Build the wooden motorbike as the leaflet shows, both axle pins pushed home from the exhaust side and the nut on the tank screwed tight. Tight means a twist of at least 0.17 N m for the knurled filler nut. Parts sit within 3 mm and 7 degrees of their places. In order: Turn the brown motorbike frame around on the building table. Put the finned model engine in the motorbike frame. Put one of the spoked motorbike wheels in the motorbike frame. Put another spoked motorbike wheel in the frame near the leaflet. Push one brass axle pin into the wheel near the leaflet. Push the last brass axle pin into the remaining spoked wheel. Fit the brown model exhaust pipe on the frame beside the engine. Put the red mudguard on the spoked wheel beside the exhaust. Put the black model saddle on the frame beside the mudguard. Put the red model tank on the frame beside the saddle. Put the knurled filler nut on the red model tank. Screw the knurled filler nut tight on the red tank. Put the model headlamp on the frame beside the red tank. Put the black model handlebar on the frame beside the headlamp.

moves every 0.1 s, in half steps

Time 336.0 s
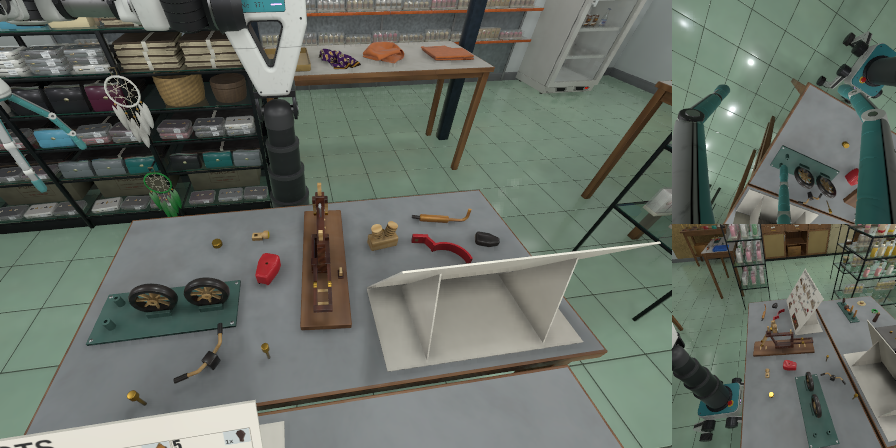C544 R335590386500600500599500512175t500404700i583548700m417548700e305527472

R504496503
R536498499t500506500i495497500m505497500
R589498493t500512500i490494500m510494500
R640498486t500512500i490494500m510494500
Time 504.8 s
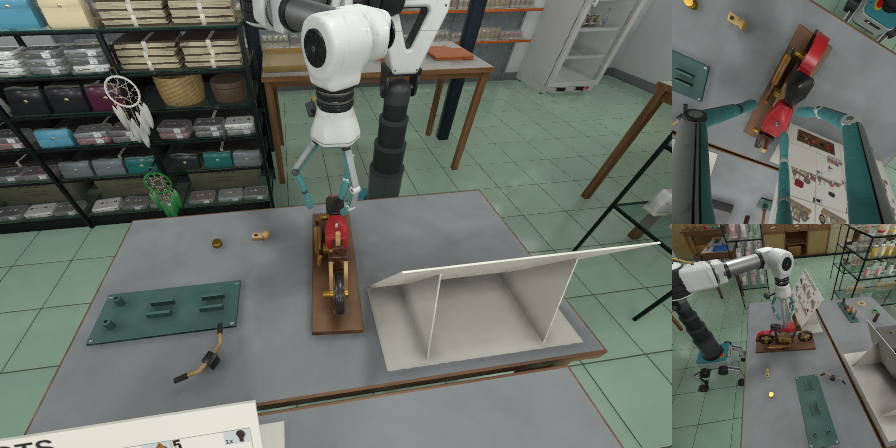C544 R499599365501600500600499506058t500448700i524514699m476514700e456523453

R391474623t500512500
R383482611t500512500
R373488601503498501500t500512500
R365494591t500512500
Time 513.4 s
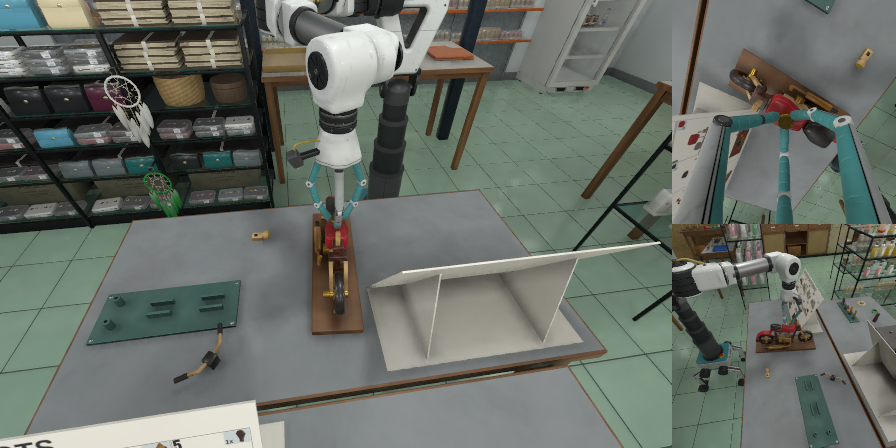C544 R499604358500600500493500600018t500486698i515509699m487508699e468526446

hold
hold
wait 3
R499498503
hold
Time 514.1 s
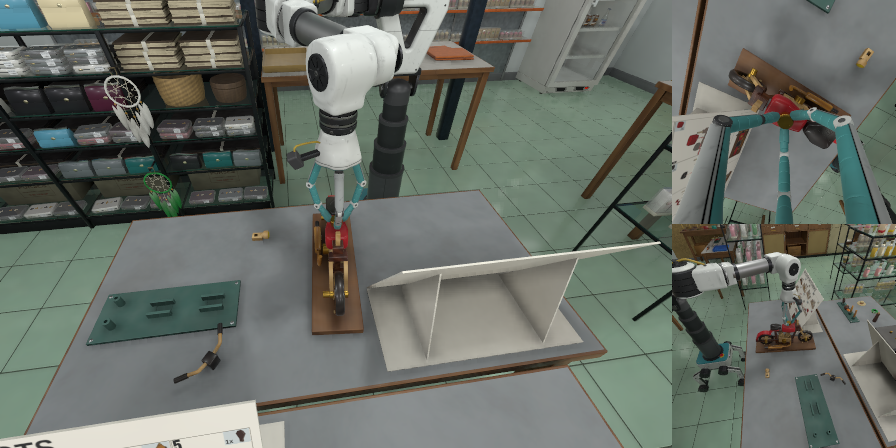C544 R499605358500600500493500600018t500486698i515509699m487508699e468527446

Rt501509497i481491492m516494494
hold
hold
R502502504t501510497m518493494
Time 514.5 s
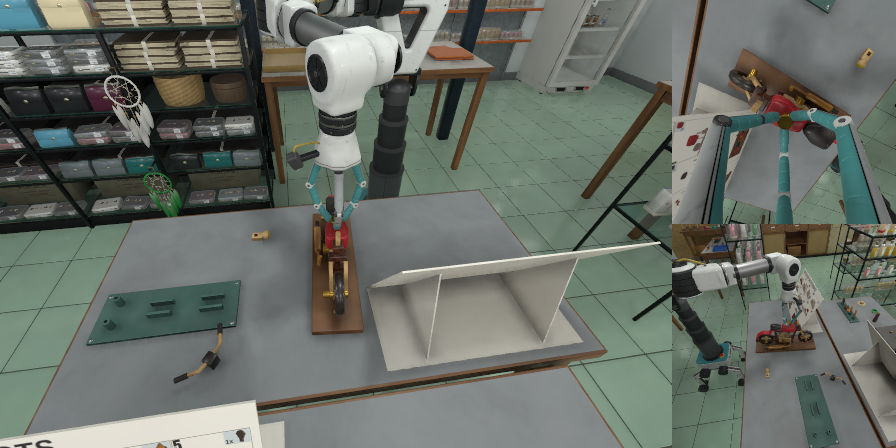C544 R499605358500600500493500600018t500486698i514509699m486508699e468527446

R502506504
hold
R500502504
hold
hold
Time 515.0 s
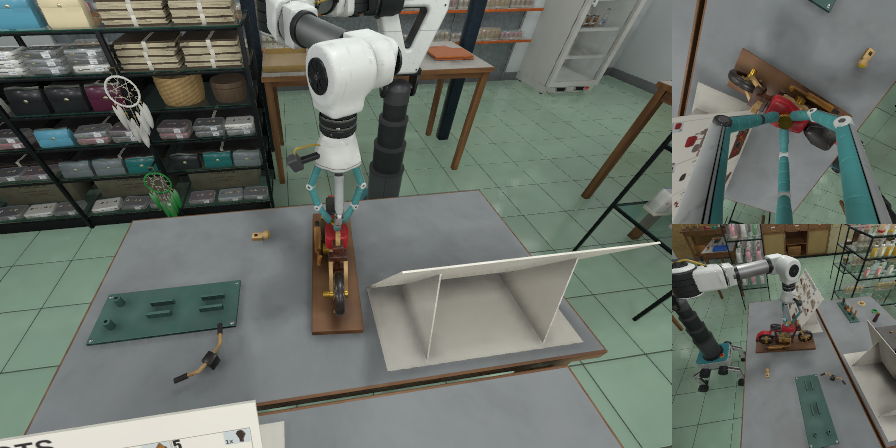C544 R499606358500600500493500600018t500486699i514509699m486508699e468527446

R500498504500546500500e505500497
R500498504500592500500
R497498504500630500500e507496496
R498498505500642500500
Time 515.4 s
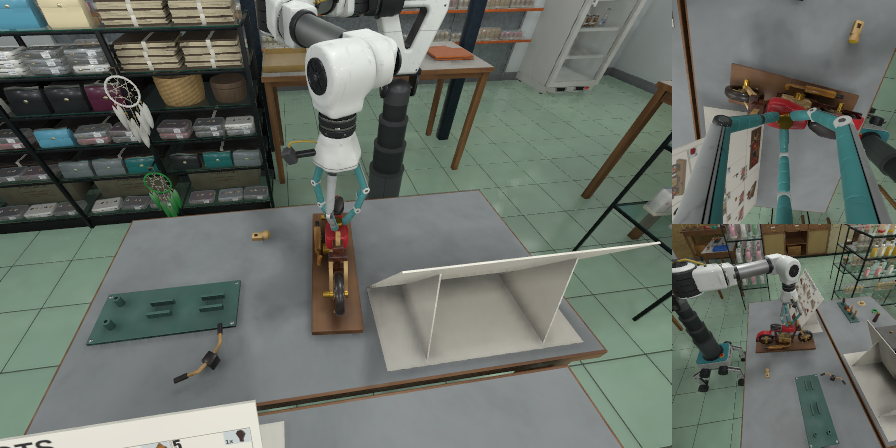C544 R499606358500600500532500595018t500486699i514509699m486508699e468527446

R498498505500646500500
R498500505499646503500e507496496
R500498504501646502500
R500498504501644502500
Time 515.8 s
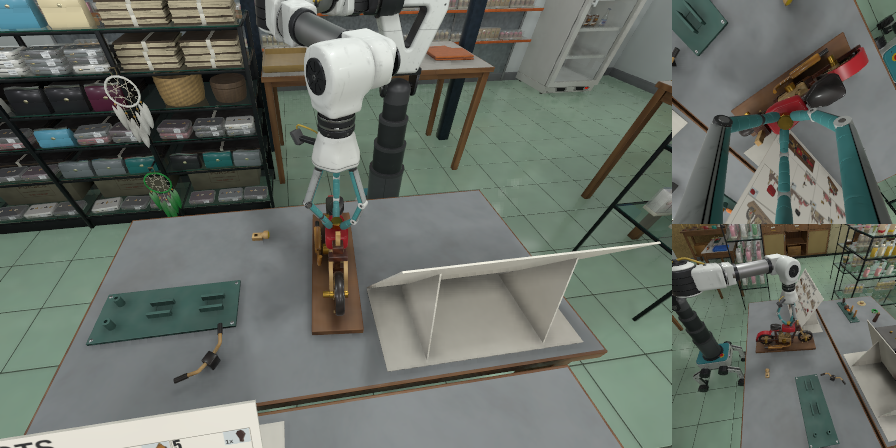C544 R499606358500600500592500540018t500486699i514509699m486508699e468526446

R500498504500646500500
R501498506498646501500e500500500
R501498506498646501500
R503498505498646501500e504492498
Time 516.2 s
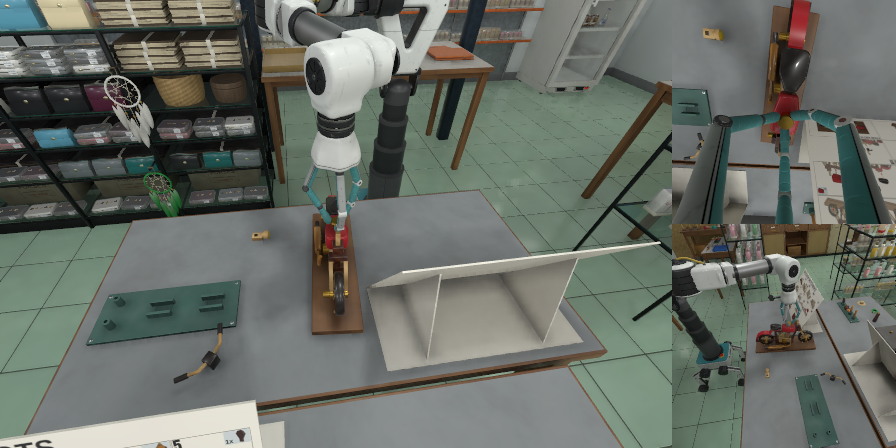C544 R498606359499600500591501459018t500487698i515509699m487509699e468525446

R503498505500646500500
R505498504500646500500
R504498503500644500500
R504498503500644500500e509496495
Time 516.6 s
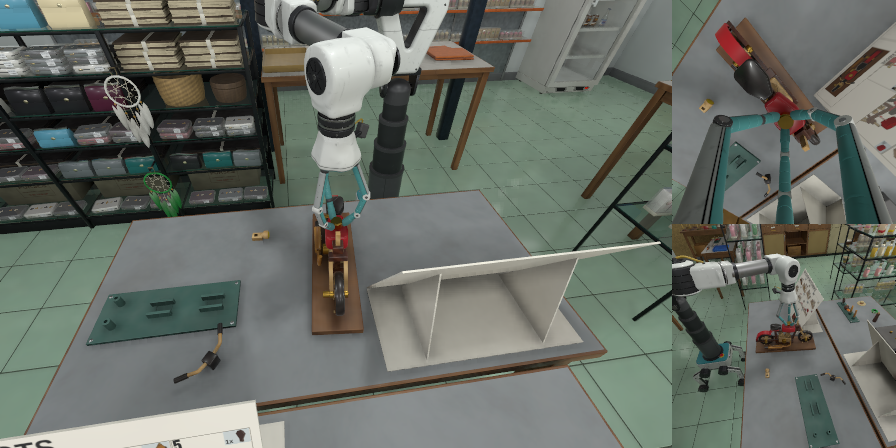C544 R499606359500600501531501405018t500487699i515508699m487509699e468525446

R504498503498644501500
R504498503498646501500t501510497i480493493m516492494
R504498503498646501500
R503498501500646500500e506496499
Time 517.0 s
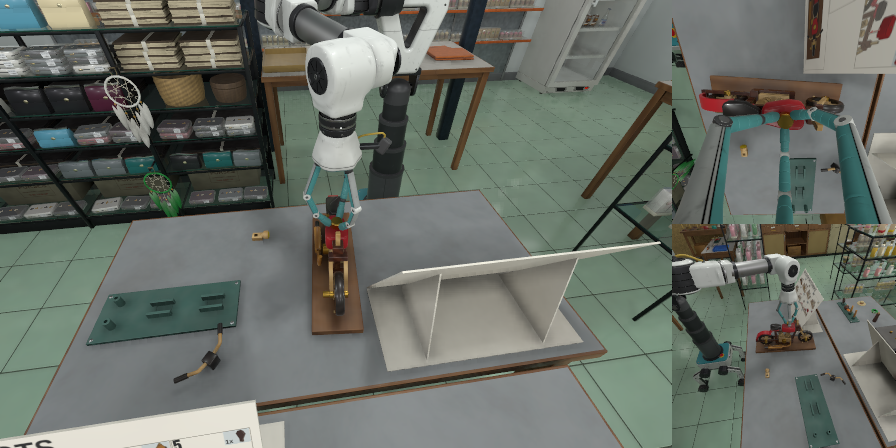C544 R499606359500600500451500413018t500486699i515508699m487509699e468524446

R503498501500646500500
R503498501500646500500
R502498499498646501500e507496496
R500498500498646501500t501509497m515492494
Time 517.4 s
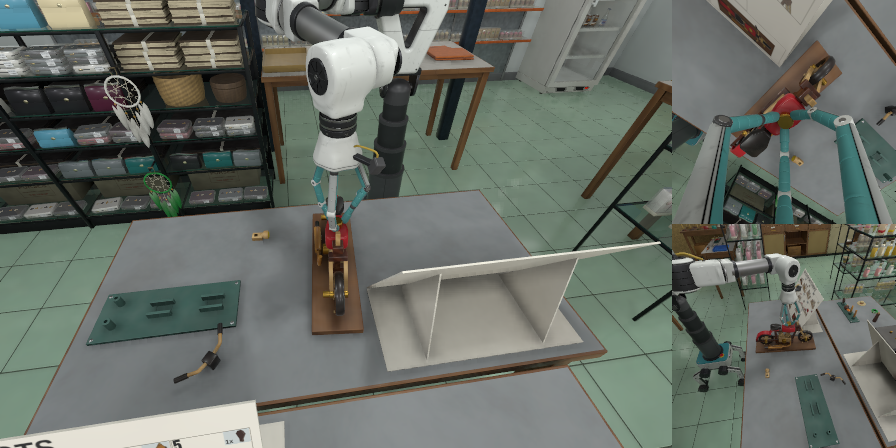C544 R500606359500600501403500477018t500486699i515508699m487508699e469522446

R500498500498646501500
R500498500500638500500e509498495
R498498501500600500500t501510497i479492492m516493494
R499498503
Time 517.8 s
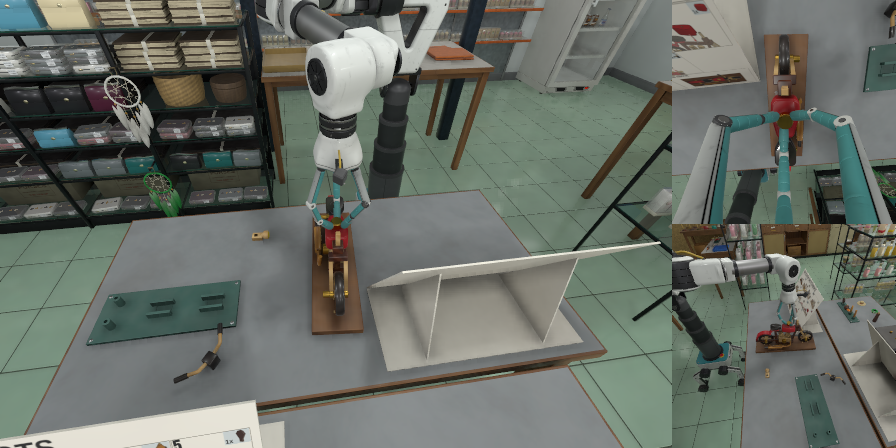C544 R500606359500600500414500552018t500486699i514508699m486508699e469521446

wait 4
Rt500505499i490496497m509496498
Rt500499500i500500501m500500501
Ri501501500m499501500
Rt500499500i501501500
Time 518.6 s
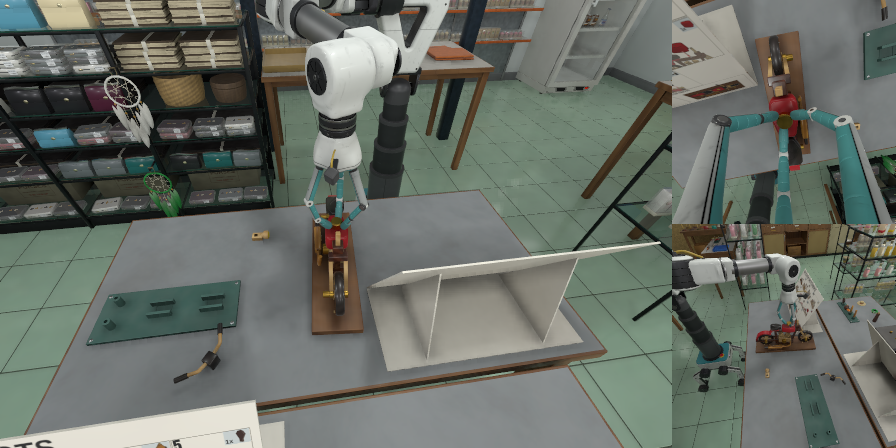C544 R499606359500600500419500559021t500484699i515509699m485508700e469521446

Rt500499499i501501499m499501499
Rt500498500i502501500m498502500
Rt500498500i501501500m498502500
Rm499501500
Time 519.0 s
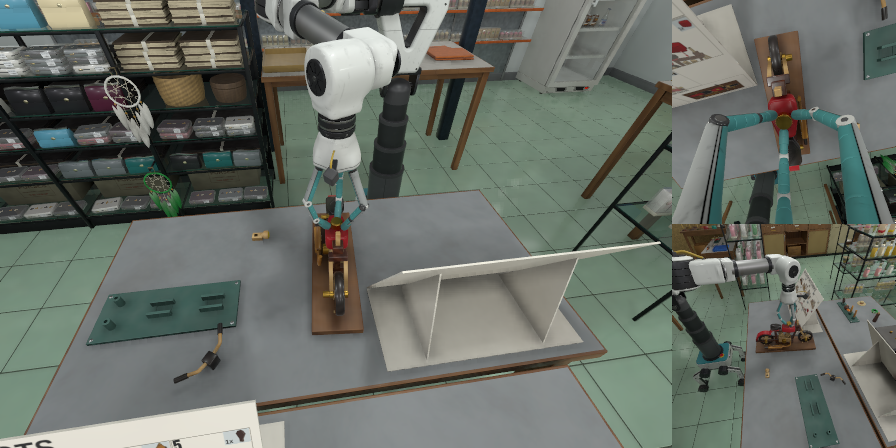C544 R499606359500600500419500559026t500481699i517510699m483510699e469521446

R502492504500474500500
R502486504500428500500t500499500i501500500
R500484504500386500500t500498500m499500500e503504496
R500488504500360500500e504504498
